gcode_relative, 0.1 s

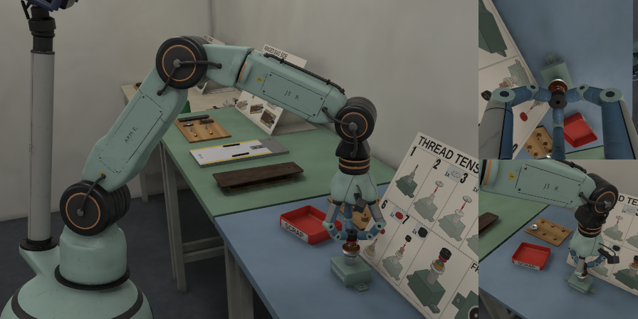R 327 -411 96, -1 1 -100, -33 94 1, 22, tips 0 -20 131, 16 9 132, -16 9 132. Base. Camera -444 -1064 661, 56 74 -36, 79 -62 -5

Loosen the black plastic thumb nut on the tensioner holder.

G91 G1 X0.5 Y0.4 Z-0.8 A0.1 B0.0 C-6.1 S24.9
M100 (thumb) 0.0 -1.1 0.1
M100 (index) 3.0 1.1 0.1
M100 (middle) -2.1 2.0 0.2
